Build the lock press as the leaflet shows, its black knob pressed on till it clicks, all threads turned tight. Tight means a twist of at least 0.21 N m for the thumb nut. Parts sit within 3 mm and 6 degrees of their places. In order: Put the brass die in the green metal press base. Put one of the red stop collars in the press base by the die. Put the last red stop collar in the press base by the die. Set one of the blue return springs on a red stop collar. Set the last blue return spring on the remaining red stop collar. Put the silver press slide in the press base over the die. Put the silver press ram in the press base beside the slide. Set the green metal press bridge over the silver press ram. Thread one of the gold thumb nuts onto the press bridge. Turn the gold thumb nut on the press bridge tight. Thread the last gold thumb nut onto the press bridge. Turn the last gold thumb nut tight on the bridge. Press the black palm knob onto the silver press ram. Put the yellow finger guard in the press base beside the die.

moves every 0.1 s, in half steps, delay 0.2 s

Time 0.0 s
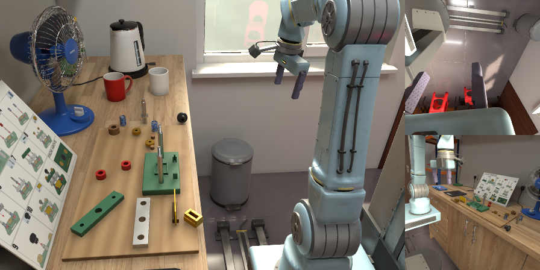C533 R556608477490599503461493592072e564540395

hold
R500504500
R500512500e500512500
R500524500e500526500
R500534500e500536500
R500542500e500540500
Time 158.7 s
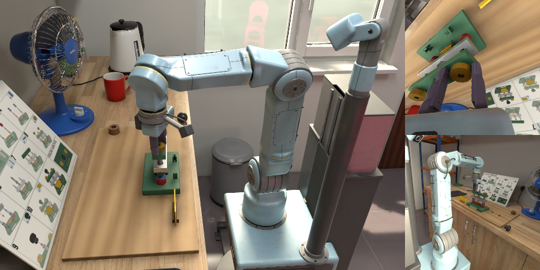C533 R474633430500600500478500402037e553588448

R516498505500386500500
R514498509500388500500
R511500512500388500500
R510500513500388500500e480500563
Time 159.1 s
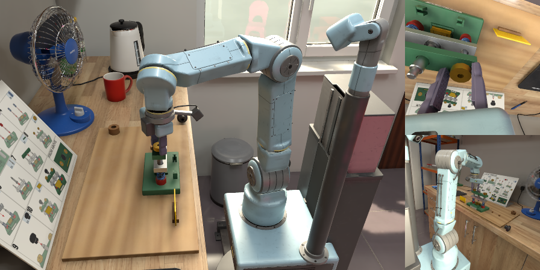C533 R477633430500600500561500420037e550585466

R505500516500388500500e474504565
R503500518500388500500e466508568
R499500516500388500500e457514570
R495498516500386500500e449518568
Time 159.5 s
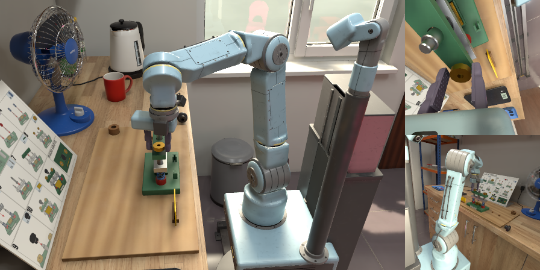C533 R479633433500600500600500494037e545585481

R491500514500388500500e444522562
R488500511500388500500e442524553
R486500508500390500500
R485500504500396500500
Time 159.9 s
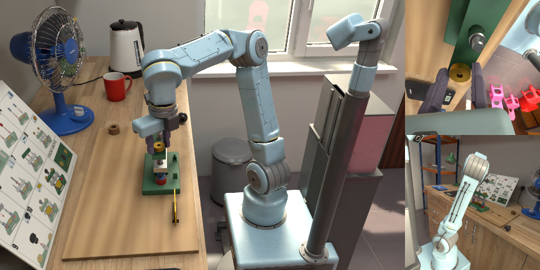C533 R478633437500600500569500572037e534589495

R490500500500434500500
hold
hold
hold
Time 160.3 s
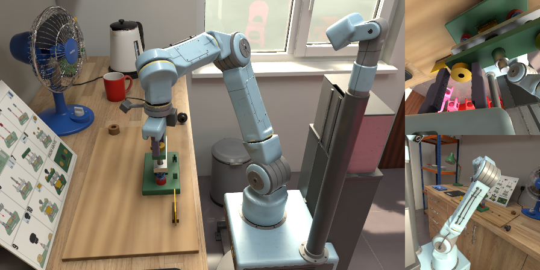C533 R475633437500600500514500599037e523594502

R506500498500546500487
R512502496500592500500
R514502492500608500500
R508502491500612500500
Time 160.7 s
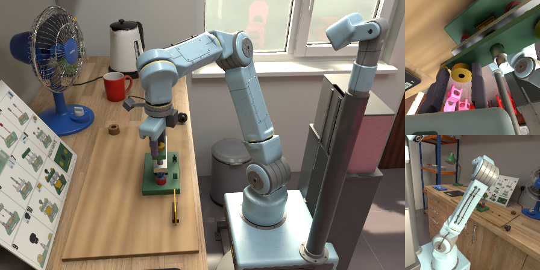C533 R476633437500600500538500593034e525593501

R507502492500614500500e560476440
R506502491500610500500e559480436
R502502493500586500495e543486448
R502502496500556500500
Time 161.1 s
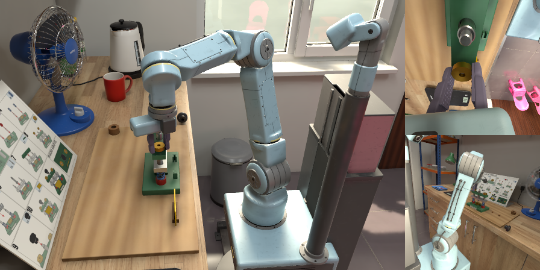C533 R478633434500600500594500533027e537587491

R502502499502542499500
R502502499502538499500
R502502499500538500500
R500502497500540500500
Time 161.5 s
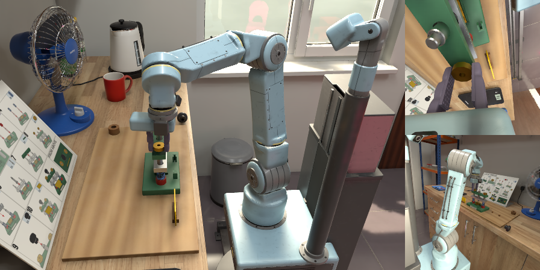C533 R478633433500600500600500490027e544585482

R499502496502566499500
R497502492500594497500
R495502494499582498500
R498502497500556500500
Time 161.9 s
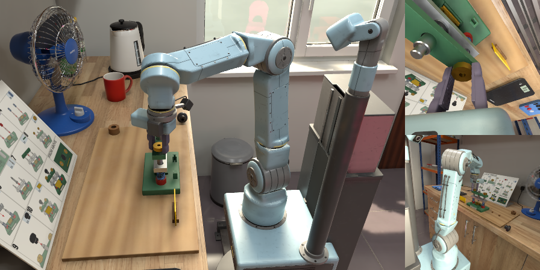C533 R477633431500600500586500449027e547585476

R499502498500540500500e504502482
R499502498500538500500e504502479
R499502498500538500500e504502479
R498502497500542500500e505502476
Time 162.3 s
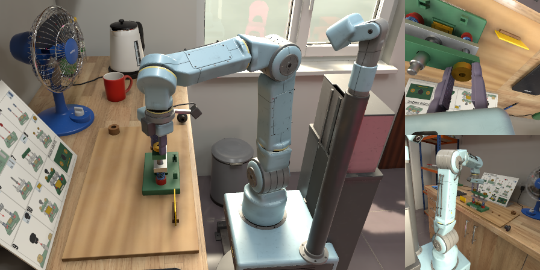C533 R476633430499600500557500418027e550585468

R493502498499566498500e508504454
R490502497499596498500
R487502500500610500500
R487502502500614500500
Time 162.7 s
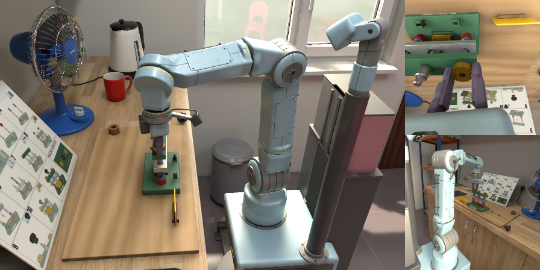C533 R475633430500600500517500401027e551585460

R488502504500612500500
R489502506500608500500
R492502503500570500500
R496502501500526500500
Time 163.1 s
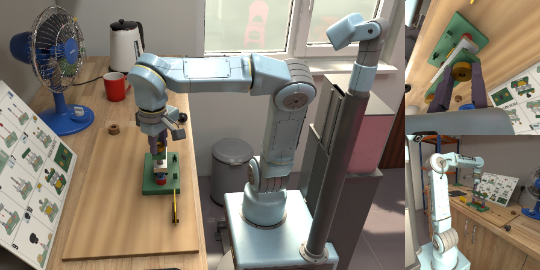C533 R472633431500600500436500423027e554591439

hold
hold
R499500498500500500500
hold
hold
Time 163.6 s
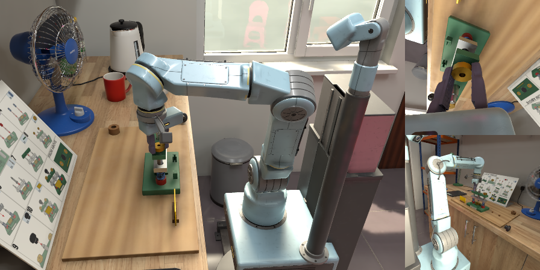C533 R472633432500600500421500439027e553594432

hold
R500500500500500500500
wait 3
R499502498500496500510
R499502496500486500509
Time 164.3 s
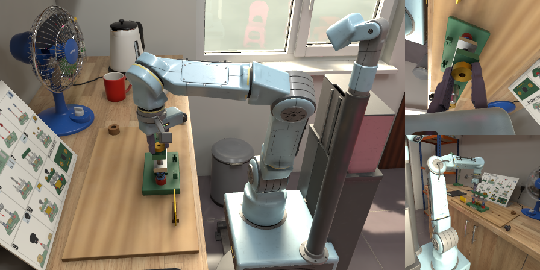C533 R472633432500600500420500439027e553594431

R502500493500450500500
R508500491500410500500
R511500492500392500500
R514500492500388500500
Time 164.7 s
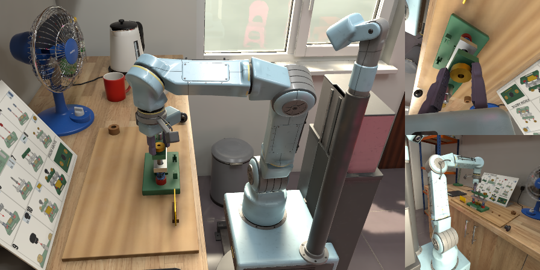C533 R472633430500600500440500420036e553592435

R518498497500388500500
R517498502500388500500
R515500506500388500500
R514500509500388500500
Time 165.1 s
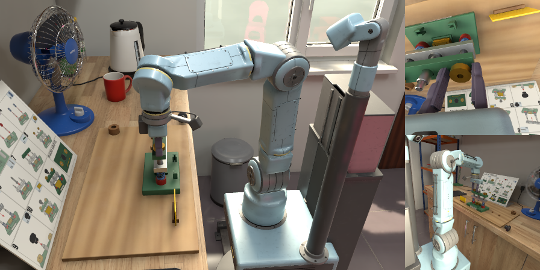C533 R476633429500600500522500402036e552586456

R513500510500388500500e478498571
R510500513500386500500
R506500515500388500500
R502500519500388500500e458510574
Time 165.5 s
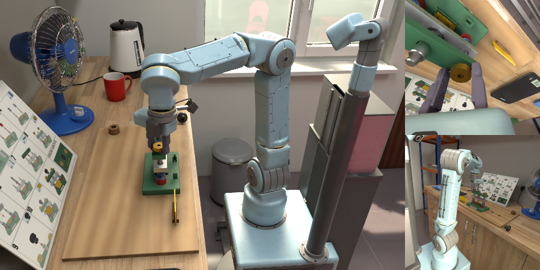C533 R478633431500600500588500453036e547584474

R498500517500388500500e453516568
R495500516500388500500e446520565
R491500514500386500500
R490500513500388500500
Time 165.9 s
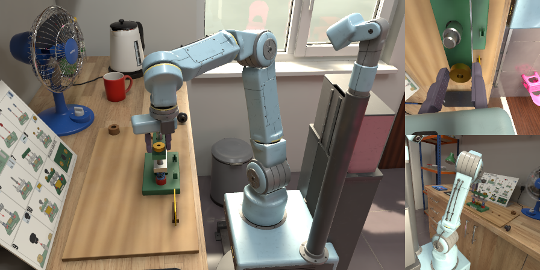C533 R479633435500600500593500537036e539587490

R488500507500390500500
R485498504500396500500
R490500500500434500500
hold
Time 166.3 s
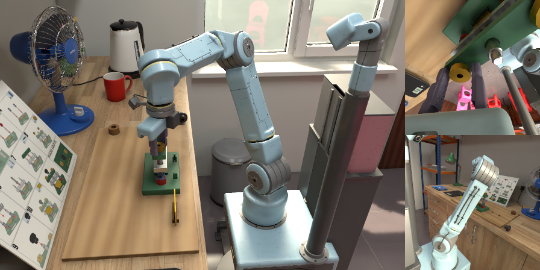C533 R476633437500600500534500594036e525593502

hold
R500500500
R500500500500506500488
R505500496500540500500
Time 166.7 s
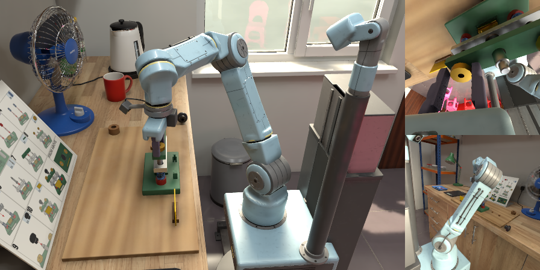C533 R475633437500600500514500599036e521595503

R509500496500580500500
R512500493500600500500
R511500492500606500492
R510502490500610500500
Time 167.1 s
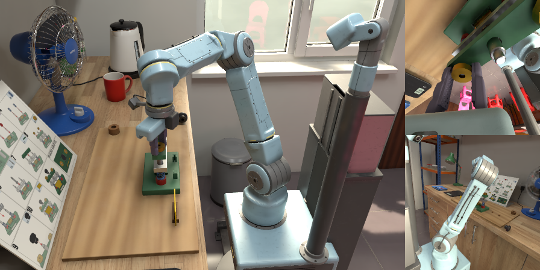C533 R476634437500600500552500585029e525592501

R507502490500612500500e562476436
R505502486500612500504
R502502486502614499500
R498502487502614499500
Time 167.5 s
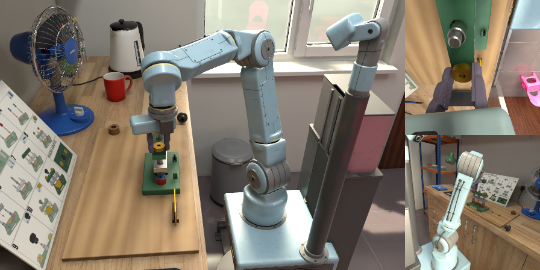C533 R478634434500600499598500518028e537587490

R495502486500614500500
R492502489500614500500
R490502490500614500500e528502417
R487502492500614500500e522506416
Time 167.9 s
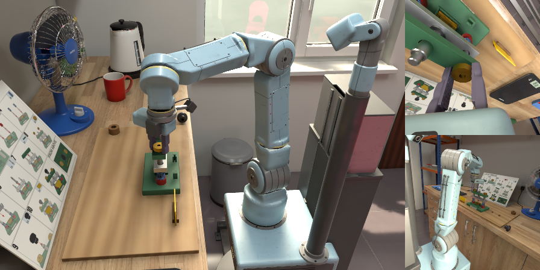C533 R477633431500600499577500436028e547585475

R485502496500614500500e519514406
R484502499502614499500e515522396
R484502502502614499500
R484502505501614502500
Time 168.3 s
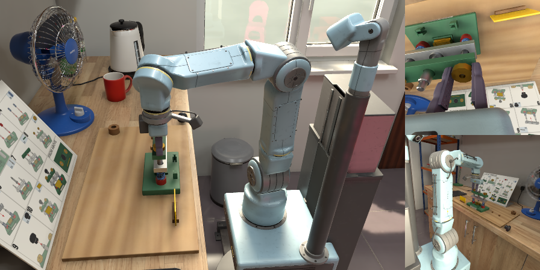C533 R475633430500600499502499400028e553586456

R486502508501612502500
R489502506500582500500
R494502502500538500500
R496502501
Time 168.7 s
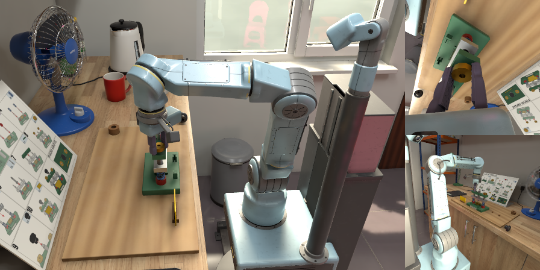C533 R472633431500600500427500432028e553593433

hold
R500500500500500500500
hold
hold
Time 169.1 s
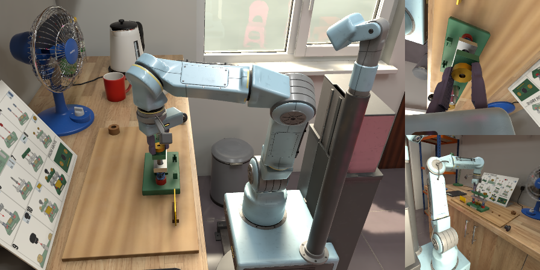C533 R472633431500600500421500439028e552595429

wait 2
R497502500500498500510
R499502498500488500509
R502500493500448500500
R508500491500408500500
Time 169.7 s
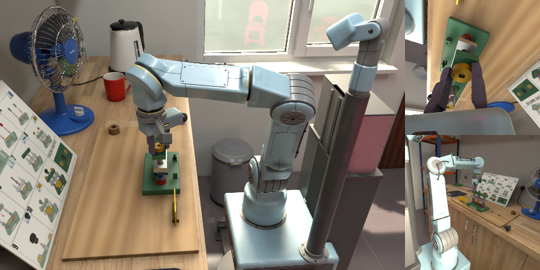C533 R472634431500600500421500439030e553595429

R512500493500390500500
R515500494500386500500
R516500495500384500500
R517500500500386500500
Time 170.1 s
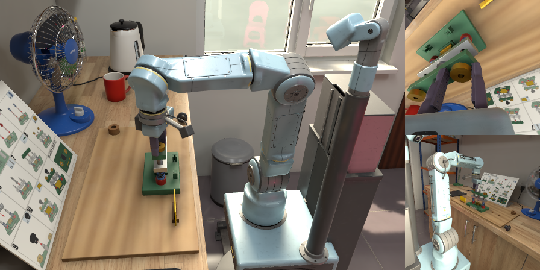C533 R474634430500600500480500402037e553589444

R516500505500386500500
R516500511500384500500
R511500514500386500500
R506500515500386500500e465504584
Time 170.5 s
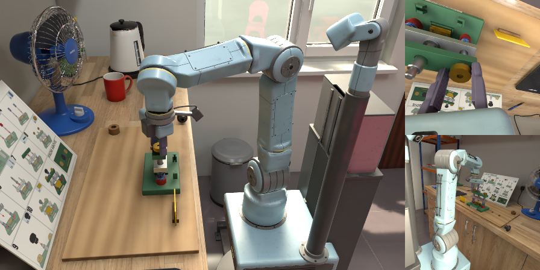C533 R477634430500600500564500423037e550585465

R505500516500384500500e459508578
R503500518500384500500e452514579
R498500517500384500500e445520574
R494500515500386500500e442524566
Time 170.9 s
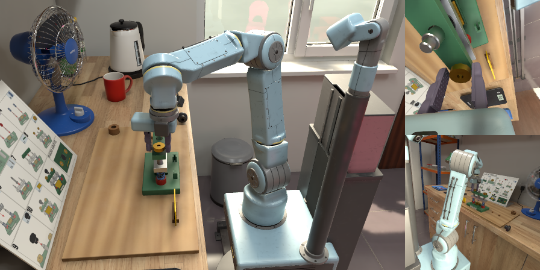C533 R479634434500600500600500501037e542585484

R491500514500388500500e442526556
R488500514500394500500
R488498507500396500500
R486500501500396500500
